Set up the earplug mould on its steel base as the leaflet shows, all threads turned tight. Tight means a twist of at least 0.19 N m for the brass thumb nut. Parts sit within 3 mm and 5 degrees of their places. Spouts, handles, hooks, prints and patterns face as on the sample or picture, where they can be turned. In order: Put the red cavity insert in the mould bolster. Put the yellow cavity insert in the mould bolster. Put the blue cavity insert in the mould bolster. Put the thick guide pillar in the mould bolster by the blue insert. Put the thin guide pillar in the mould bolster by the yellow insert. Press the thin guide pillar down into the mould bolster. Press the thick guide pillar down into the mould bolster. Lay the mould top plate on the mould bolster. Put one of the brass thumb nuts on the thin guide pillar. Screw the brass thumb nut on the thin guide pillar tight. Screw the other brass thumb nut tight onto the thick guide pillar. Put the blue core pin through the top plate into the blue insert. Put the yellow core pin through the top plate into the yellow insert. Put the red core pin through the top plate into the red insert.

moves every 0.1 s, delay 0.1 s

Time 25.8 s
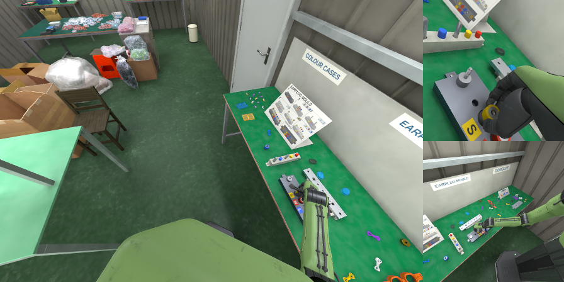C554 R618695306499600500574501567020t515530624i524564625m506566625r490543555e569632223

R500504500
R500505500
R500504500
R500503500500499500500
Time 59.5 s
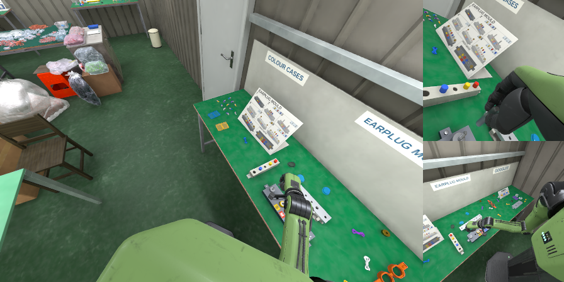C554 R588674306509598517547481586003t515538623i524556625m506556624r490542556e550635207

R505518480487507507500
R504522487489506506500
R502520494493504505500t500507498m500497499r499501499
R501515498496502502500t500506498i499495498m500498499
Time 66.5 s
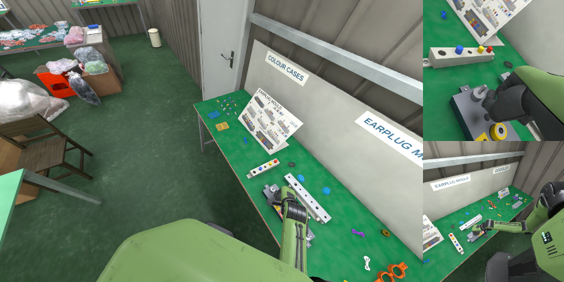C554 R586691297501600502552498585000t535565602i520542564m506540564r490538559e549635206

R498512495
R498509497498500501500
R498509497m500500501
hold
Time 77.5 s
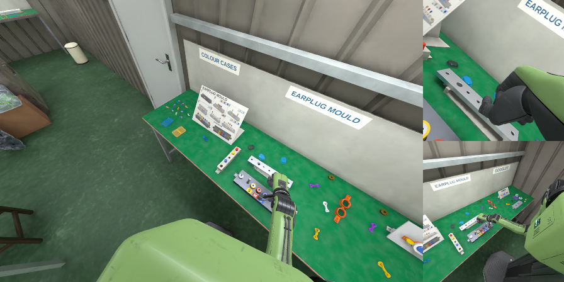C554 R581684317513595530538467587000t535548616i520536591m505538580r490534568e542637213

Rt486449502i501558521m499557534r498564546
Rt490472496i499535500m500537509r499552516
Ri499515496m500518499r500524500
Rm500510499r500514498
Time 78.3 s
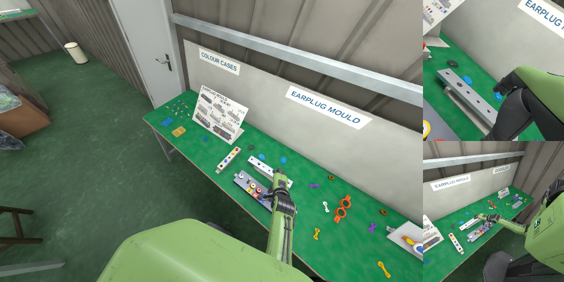C554 R581684317513595530538467587096t515488623i521603625m504606625r488606622e542637213

R503502510500502502500t500516501i500489500m500488500r500489499
R506504517498503505500t500515501m500488500r500489500
R508506522495504508500t499507500i500494498m500488500r500488500
R509507527493506510500i500498499m500499500r500494500
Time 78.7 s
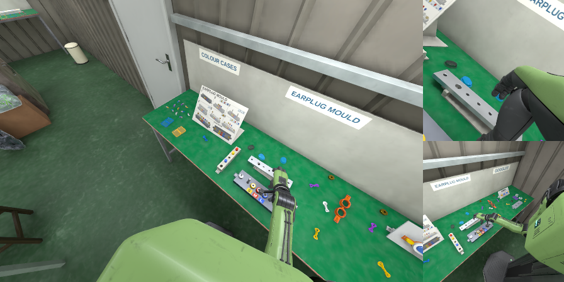C554 R583686322508596528542471586075t515504624i521592626m504594625r488595622e543637218

R509508527492506511500t500507500m500499500r500494500
R509507527492507511500t500503500i500496500m500496500
R509507525493508511500i500496500m500495500
R508507521494508510500m500495500
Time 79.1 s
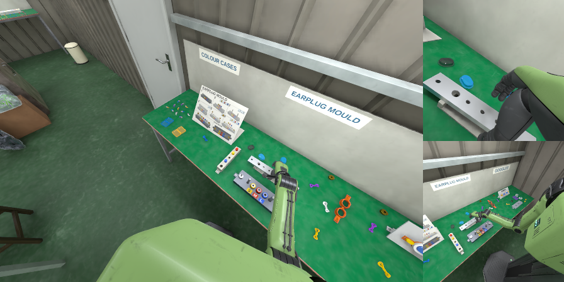C554 R586689333495599516554489584066t515508624i521588625m504589625r488588622e549636234

R507508517495507509500t500505500i500497500m499500500
R505509511498506506500t500499500i500499500m500499500
R502509505500504503500t500499500m500499500
R501505501
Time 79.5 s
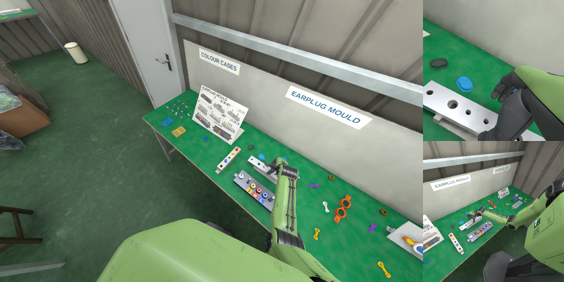C554 R587693339484598512563501578063t515508624i521586625m504587625r488587622e554632246

hold
hold
hold
R500503500
R500505500501500500500
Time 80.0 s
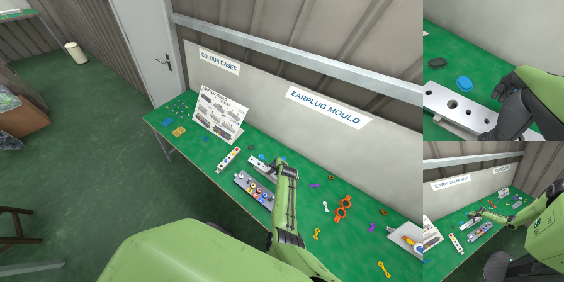C554 R588694340484598512563500578063t515508624i521586625m504586625r488587622e555632247

R499509500
R499512500
R499514501
R500513500t500504500i500495500m500496500r500496500
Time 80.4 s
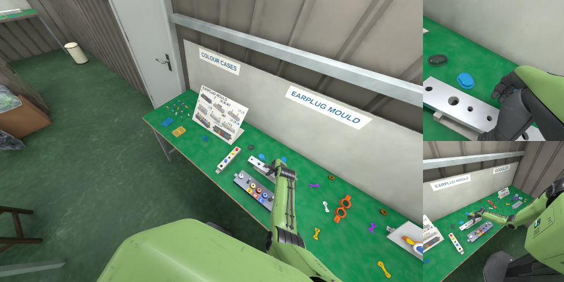C554 R588698340484598513563500578063t515508624i521586625m504586625r488587622e555631248

R500510500t500505500i500494500m500495500r500495500
R500506500m500495500r500495500
R500503500t500504500i500495500m500495500r500495500
Rt500504500i500495500m500495500r500495500
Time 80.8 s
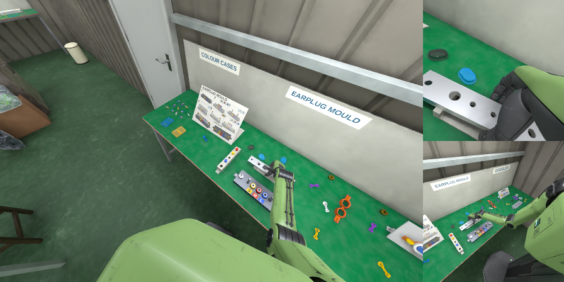C554 R587702340484598513563500578053t515512624i521580625m504581625r488582622e555631249

Rt500504500i500495500m500495500r500495500
Rt500504500i500496500m500495500r499495500
Rt500499500i500501500m500495500r499495500
Rt501507499i500497499m500498499r500494500
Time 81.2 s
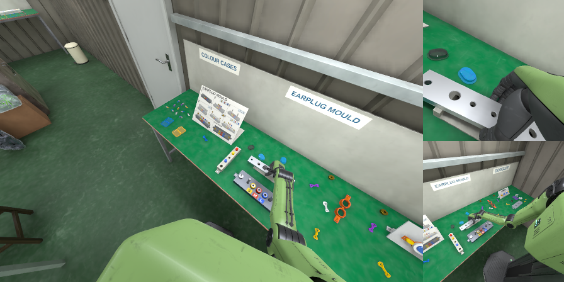C554 R587702340484598513563500578046t515515625i521576625m504576626r488577622e555631249

Rt502524495i500488498m500495498r500496500
R500495500t503539488i499480495m500491497r501495499
R500489500t503542486i499478495m500489497r501493498
R500479500t503542485i499476493m500487496
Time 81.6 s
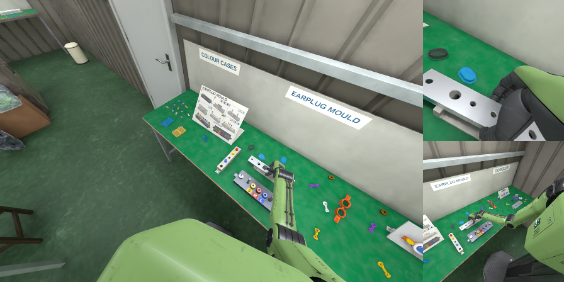C554 R587702339484598513563500578043t516517624i521575625m504575625r487574622e555631249

R500474499i500475493
R500475500
R500482501
R500491500
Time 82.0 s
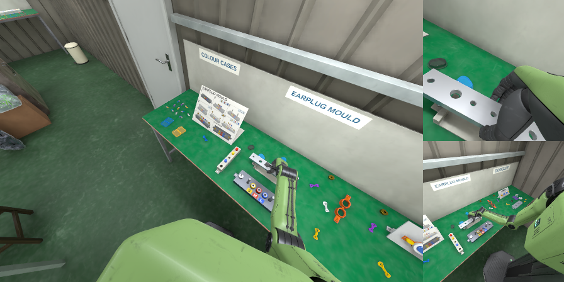C554 R588692340485598513563500578042t516518624i521575625m503574625r488574622e554632246

hold
hold
hold
R499496500
R499489500t501542485e500491500
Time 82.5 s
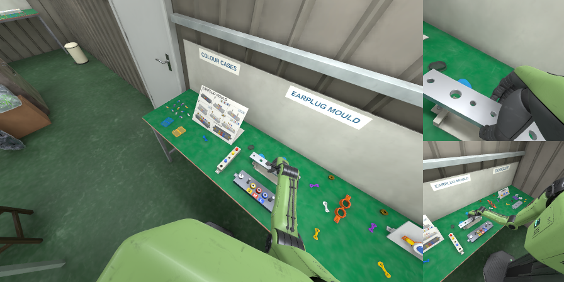C554 R588691339485598513563500578042t516518624i521574625m503574625r488574622e554632246

R500482500e500482500
R500477500e500478500
R500479500e500479500
R500485500e500485500
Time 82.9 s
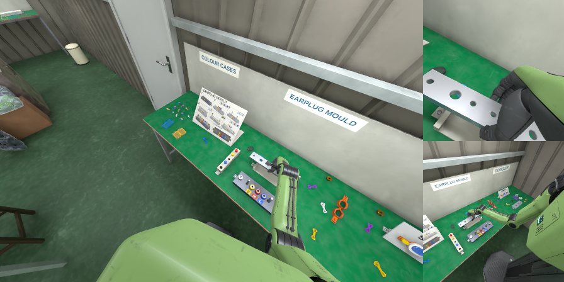C554 R587690340485598513563500578042t516518624i521574625m503574625r488574622e554631246

Re500493500
hold
hold
hold
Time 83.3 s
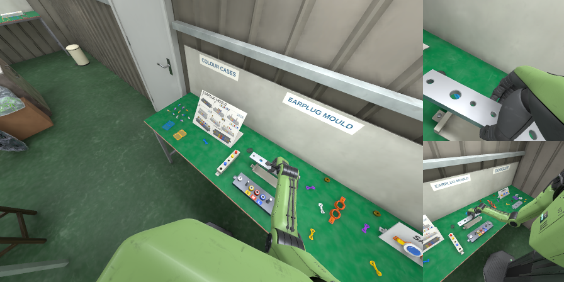C554 R588691340484598513563500578042t516518624i521574625m503574625r488574622e554632246

R496496498499498499500
R493495496498496499500
R489492495495492497500
R486489494493488496500
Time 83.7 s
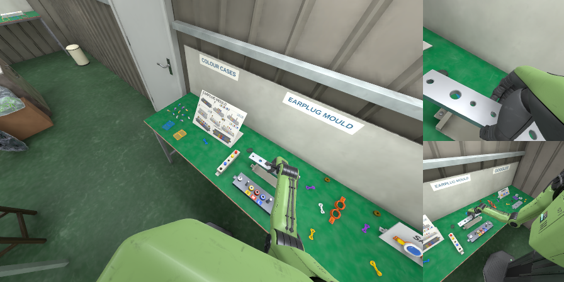C554 R586690339485598511561500579042t516518624i521574625m503574625r488574622e553632245

R484487492492485495500
R484487490492484495500
R485487488492484495500t500542485m501487497
R486487487492483495500
